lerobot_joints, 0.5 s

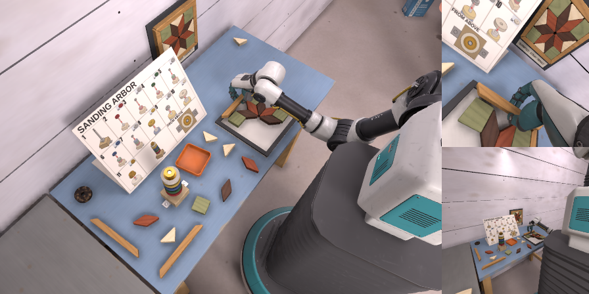R joints 14 6 96 -1 -74 12, 516 -287 53, -1 0 -100, 98 -20 -1, 16, tips 15 31 124, 23 62 126, 6 63 125, -10 42 58, -22 42 52. Torso joints 390. Base. Camera 270 436 1051, 19 -44 -88, -90 -44 3
{"j1.pos": 14.2, "j2.pos": 6.3, "j3.pos": 96.4, "j4.pos": -1.2, "j5.pos": -74.0, "j6.pos": 11.7, "grip.pos": 17, "thumb_x.pos": 15.1, "thumb_y.pos": 31.4, "thumb_z.pos": 124.4, "index_x.pos": 23.3, "index_y.pos": 62.1, "index_z.pos": 125.5, "middle_x.pos": 6.4, "middle_y.pos": 62.6, "middle_z.pos": 124.7, "ring_x.pos": -9.7, "ring_y.pos": 41.7, "ring_z.pos": 57.8, "little_x.pos": -21.9, "little_y.pos": 41.7, "little_z.pos": 52.2, "t1.pos": 389.9, "forward.pos": 0.0, "left.pos": 0.0, "turn_left.pos": 0.0}

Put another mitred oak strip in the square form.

{"j1.pos": 13.4, "j2.pos": 6.1, "j3.pos": 94.2, "j4.pos": -1.4, "j5.pos": -71.1, "j6.pos": 11.8, "grip.pos": 1, "thumb_x.pos": 15.9, "thumb_y.pos": 37.4, "thumb_z.pos": 123.0, "index_x.pos": 22.8, "index_y.pos": 58.4, "index_z.pos": 124.6, "middle_x.pos": 6.3, "middle_y.pos": 60.1, "middle_z.pos": 123.7, "ring_x.pos": -9.8, "ring_y.pos": 41.0, "ring_z.pos": 58.4, "little_x.pos": -21.6, "little_y.pos": 41.7, "little_z.pos": 52.1, "t1.pos": 389.9, "forward.pos": -0.1, "left.pos": 0.2, "turn_left.pos": 0.0}
